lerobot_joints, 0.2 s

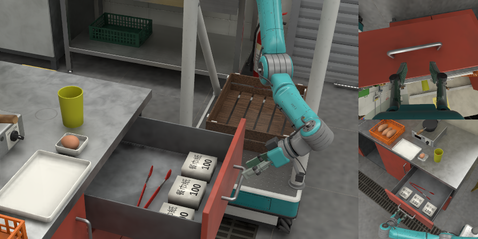R joints -26 33 64 -48 -108 109, 930 123 758, 9 -74 -66, 99 0 15, 54. Camera 2212 282 1762, -80 -24 -55, -31 95 3
{"j1.pos": -26.0, "j2.pos": 33.0, "j3.pos": 63.7, "j4.pos": -48.2, "j5.pos": -108.3, "j6.pos": 108.8, "grip.pos": 56}

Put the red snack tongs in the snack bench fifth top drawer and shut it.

{"j1.pos": -25.6, "j2.pos": 36.3, "j3.pos": 52.6, "j4.pos": -48.4, "j5.pos": -108.0, "j6.pos": 108.7, "grip.pos": 56}
